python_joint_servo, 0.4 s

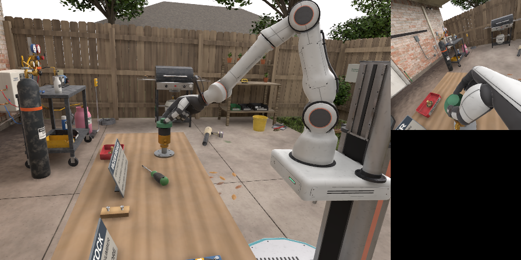R joints 31 11 128 4 -22 70, 644 -283 183, 74 19 -64, 25 -97 0, 18, tips 22 40 176, 22 95 178, 9 64 88, -15 61 78, -32 60 71. Torso joints 492. Camera 614 845 460, -10 -95 -28, -100 9 4
arm.servo_j([0.537, 0.195, 2.239, 0.062, -0.377, 1.230])
arm.gripper.move(0.018)
arm.move_thumb(0.022, 0.040, 0.176)
arm.move_index(0.022, 0.095, 0.178)
arm.move_middle(0.009, 0.064, 0.088)
arm.move_ring(-0.015, 0.061, 0.078)
arm.move_little(-0.032, 0.060, 0.071)
torso.move(0.492)

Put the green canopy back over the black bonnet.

arm.servo_j([0.539, 0.208, 2.242, 0.063, -0.395, 1.237])
arm.gripper.move(0.003)
arm.move_thumb(0.024, 0.059, 0.171)
arm.move_index(0.025, 0.076, 0.173)
arm.move_ring(-0.015, 0.062, 0.078)
arm.move_little(-0.031, 0.060, 0.072)
